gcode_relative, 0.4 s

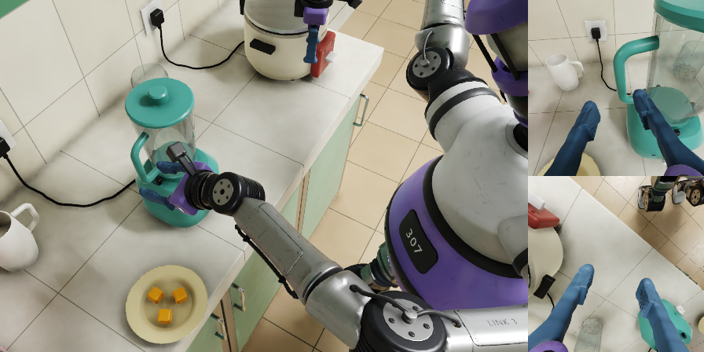R 244 -467 272, 0 0 -100, 38 93 0, 56. L 635 -195 241, 62 -64 -45, -64 -75 18, 44. Camera 566 348 948, -15 -58 -80, -97 24 0

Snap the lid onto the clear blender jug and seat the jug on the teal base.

T2 G91 G1 X-16.1 Y62.4 Z10.5
